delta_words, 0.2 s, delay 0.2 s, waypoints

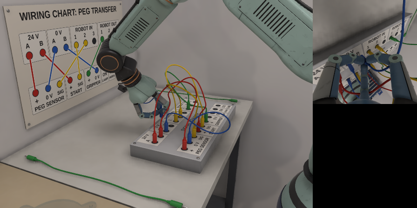R 12 354 852, 53 79 29, 76 -60 24, 8, tips 0 -10 131, 12 5 131, -12 5 132. Base. Camera 436, 0 36 93, 100 1 0

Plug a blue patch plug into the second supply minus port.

R right 30 down 1 near 14 tipaway 0 close 8t500504498i491496495m509496495
